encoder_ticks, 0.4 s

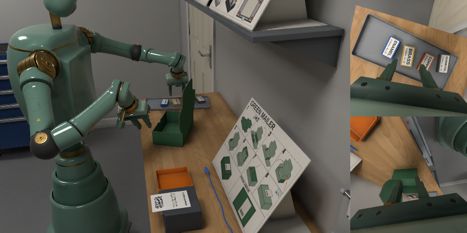R joints 30 54 -25 127 103 -98 -5, 415 -212 158, 25 45 -86, -97 17 -20, 33. L joints 66 38 -67 84 107 -138 16, 506 308 83, -8 33 -94, 97 24 0, 58. Torso joints 372. Base. Camera 641 -1318 735, -8 89 -44, 100 7 -5
2394,2667,1765,3493,3214,933,1992,33,2796,2477,1291,3009,3269,480,2225,58,372,0,0,2048

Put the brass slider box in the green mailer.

2393,2668,1765,3493,3215,933,1992,33,2735,2484,1317,2985,3172,554,2151,48,372,0,0,2048
